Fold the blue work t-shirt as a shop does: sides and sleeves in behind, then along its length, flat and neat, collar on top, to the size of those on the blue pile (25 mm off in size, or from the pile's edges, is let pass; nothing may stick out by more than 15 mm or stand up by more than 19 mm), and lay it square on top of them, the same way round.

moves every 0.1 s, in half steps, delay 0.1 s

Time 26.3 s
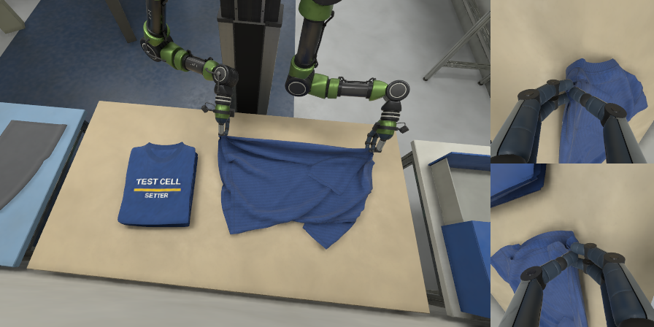C567 R479714380496597476514524596000t500500640i512507645m488503643e409667454 L633714362496596472487472405000t500504641i512492644m488492644e555677419

R504556554 L506556555
R505548548m500488494 L506548546
R504542541503498499500 L505542539503500499500
R503534532t500513492 L503534532
R501528527 L503528528504500500500
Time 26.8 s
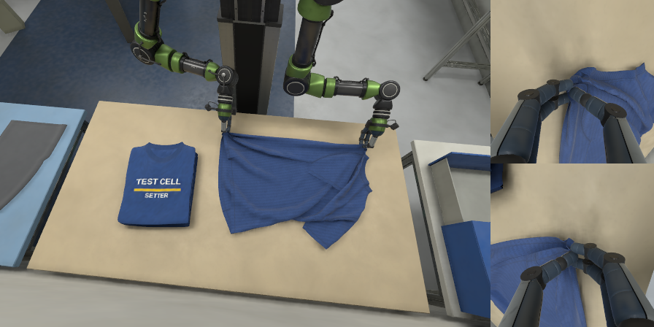C567 R481725390497598478513522597000t500500640i512506645m488503643e404665448 L634725371497596473488473405000t500504641i512492644m488492644e554677420

R502520521 L502520521
R501514513 L501512513
R500508509502500501500 L500506509
hold
hold
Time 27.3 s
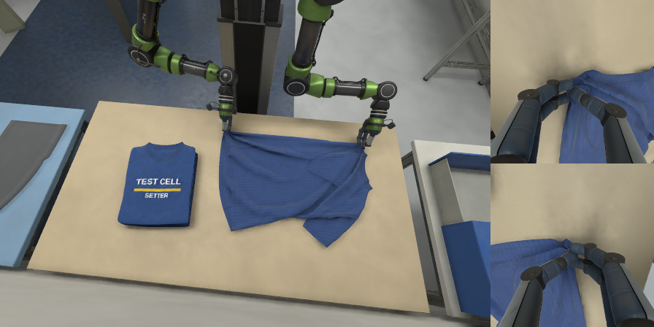C567 R481728393497598479513521597000t500500640i512506645m488503643e403665445 L635728375497597474488474404000t500504641i512492644m488492644e554677419

hold
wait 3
R501500498 L501500498
hold
hold
hold
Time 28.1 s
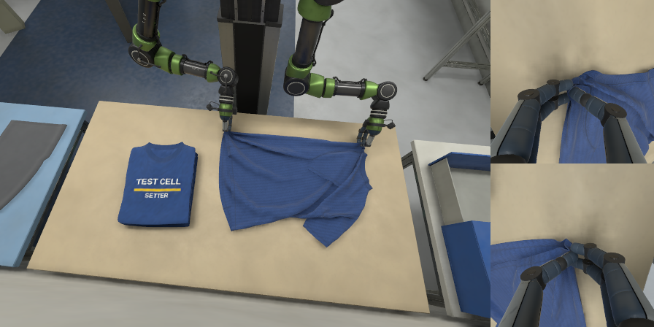C567 R481728393497598479513521597000t500500640i512506645m488503643e403665446 L635729374497597475488474404000t500504641i512492644m488492644e554677419

R500500500
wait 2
R500504504 L500504504
R500506509 L500508509i500514493
R500506509t500504498i500493496m500496498 Lt500492496i500507497m500508497
Rt500486503i500508500m500512502 Lt500509502i500493501m500494501
Rt500475505i500517501m500522503 Lt500520504i500484502m500485502
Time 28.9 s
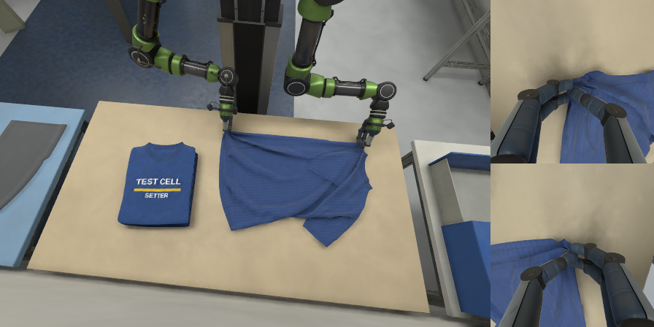C567 R481729394497598479513521597000t500498640i512507645m488505644e403665445 L635730375497597474488474404000t500506642i512492645m488491645e554677419

Rt500473505i500519502m500522503 Lt500522504i500482502m500483502
Ri500515502 Li500487501
Rt500493501 Lt500506501i500495501m500494501
R500500500 Li500499500
Ri500501500m500501500
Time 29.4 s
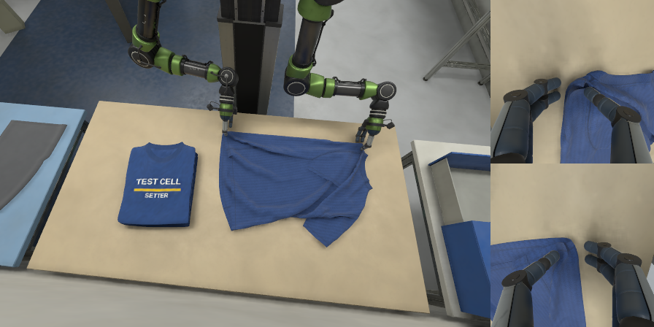C567 R481729394497598479513521597038t500472645i512527647m488527647e403665445 L635730375497597475488474404035t500526646i512475647m488474647e554677419

L501496503
R501498503 L502490505
R500494504 L503480508m500501499
R499492506 L504470511
R499488506 L503460512
R499484506 L501452512
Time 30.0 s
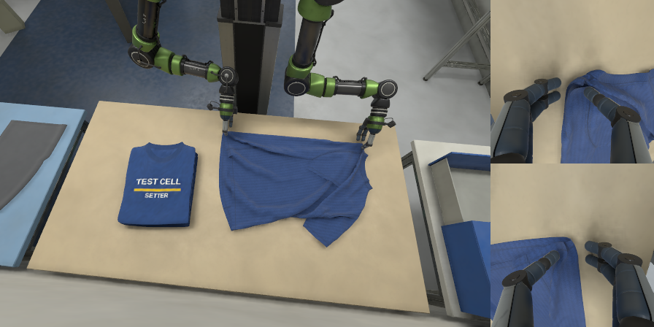C567 R481729395497598479513521597038t500472645i512527647m488527647e403665444 L636727376497597474488474404034t500526646i512475646m488475646e554677419

R501480507 L498448505500504500500
R500478509 L492448499503508499500
R500476509 L474450484507514499500
R499476508 L453450468510518498500
R499474506 L426452450512520499500
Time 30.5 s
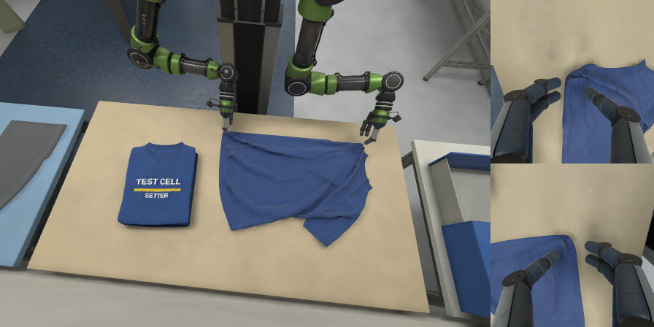C567 R482725396497598479513521597038t500472645i512527647m488527647e402665443 L634717376497597477483476404034t500526646i512475646m488475646e554677420

R500474504 L402456435513524499500t500495499i500504500m500503500
R501476503 L386466427512526497500i500505500m500504500
R500478500 L377478428512528497500t500495500m500504500
R501482498503498499500 L373488431508528497500t500496500i500505500m500504500
R501484494504498500500 L374494433505530498500t500496500i500505500m500504500
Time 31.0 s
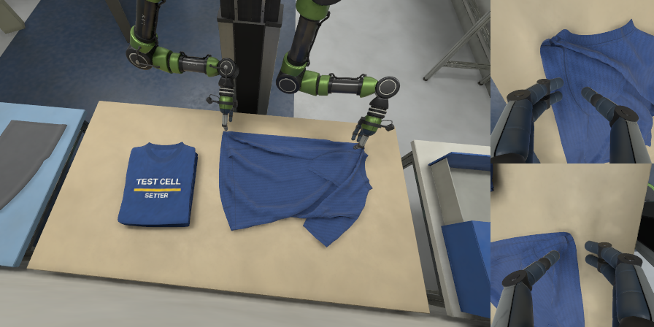C567 R482720396497598479513521597038t500472645i512527647m488527647e402665442 L614710364496599486467486407025t500521645i512480646m488479646e545676425

R501486487507498499500 L371498436503530497500t500495500i500505500m500504500
R502488481 L370498438503530497500t500496500i500505500m500504500
R502488475507500499500 L367500439503528497500t500496500i500505500m500504500
R502490470507500499500 L365500440503528499500t500496500i500505500m500504500
R502490466507498499500 L365500440503528499500t500496500i500504500m500504500
